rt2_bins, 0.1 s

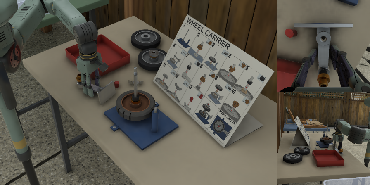R 424 -237 22, -1 -4 -100, -100 10 0, 42. Base. Camera -391 -926 915, 65 38 -66, 51 -86 0

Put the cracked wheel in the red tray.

0 128 128 131 128 128 128 165 128 128 128
